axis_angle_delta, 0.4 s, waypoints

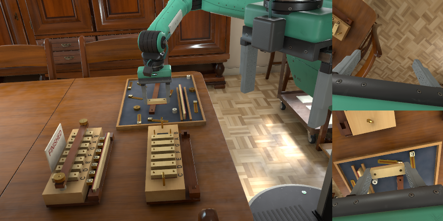R 589 -197 111, 0 0 -100, 99 -15 0, 67. L 484 399 388, 0 0 -100, -33 94 0, 110. Base. Camera 685 733 576, -12 -87 -48, -98 17 -6

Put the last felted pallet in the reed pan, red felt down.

right position: 0.4 11.3 0.2; rotation: -0.13 0.16 0.98 0.5; gripper: 5.7
left position: 0.0 0.1 0.0
base: 0.0 0.0 0.0
